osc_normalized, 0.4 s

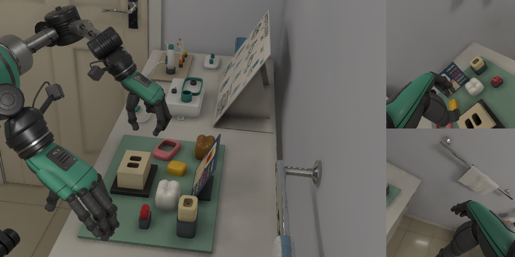R 514 -100 262, 0 0 -100, 100 0 0, 96, tips 15 -12 123, 21 106 124, 4 106 125, -13 107 122, -28 104 102. L 446 298 192, -1 0 -100, -99 -13 1, 37, tips 15 -20 124, 24 -72 125, 6 -72 125, -10 -40 67, -21 -39 60. Camera 884 -621 815, -28 81 -52, 94 35 4

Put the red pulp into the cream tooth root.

[-0.002, -0.007, 0.000, 0.000, 0.000, 0.000, -1.00, 0.000, 0.000, 0.000, 0.000, 0.000, 0.000, 0.000, 0.000, 0.000, 0.000, 0.000, 0.000, 0.000, 0.000, 0.000, 0.175, -0.417, -0.322, 0.002, -0.002, 0.089, 0.45, 0.003, -0.062, -0.015, -0.003, 0.037, -0.009, -0.002, 0.033, -0.012, 0.000, 0.001, -0.010, 0.002, -0.001, -0.009]
